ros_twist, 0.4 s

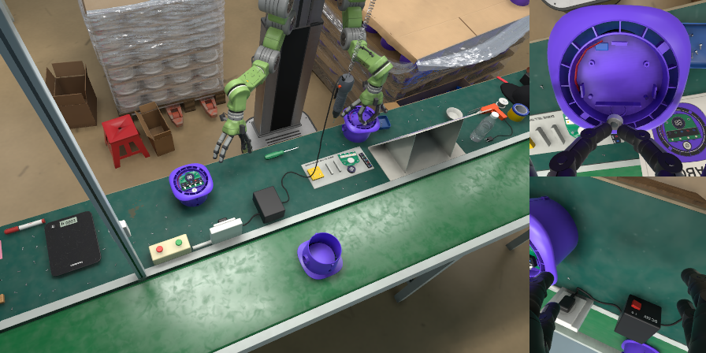R 423 -493 135, 40 -21 -89, -25 91 -32, 126, tips 18 -74 147, 18 74 147, -18 74 147, -18 -74 147. L 434 115 131, 15 -3 -99, 22 98 0, 126, tips 18 100 131, 18 -99 132, -18 -14 149, -18 7 146. Base. Camera 1281 -817 1400, -47 27 -84, 38 92 8

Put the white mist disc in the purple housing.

right_twist: {linear: {x: 0.000, y: 0.000, z: 0.000}, angular: {x: 0.00, y: 0.00, z: 0.00}}
right_gripper: {position: 0.126}
right_thumb: {thumb_x: 0.000, thumb_y: 0.000, thumb_z: 0.000}
right_index: {index_x: 0.000, index_y: 0.000, index_z: 0.000}
right_middle: {middle_x: 0.000, middle_y: 0.000, middle_z: 0.000}
right_ring: {ring_x: 0.000, ring_y: 0.000, ring_z: 0.000}
left_twist: {linear: {x: 0.000, y: 0.000, z: -0.024}, angular: {x: 0.00, y: 0.00, z: 0.00}}
left_gripper: {position: 0.126}
left_thumb: {thumb_x: 0.000, thumb_y: 0.000, thumb_z: 0.000}
left_index: {index_x: 0.000, index_y: 0.000, index_z: 0.000}
left_middle: {middle_x: 0.000, middle_y: 0.000, middle_z: 0.000}
left_ring: {ring_x: 0.000, ring_y: 0.000, ring_z: 0.000}
cmd_vel: {linear: {x: 0.000, y: 0.000}, angular: {z: 0.000}}
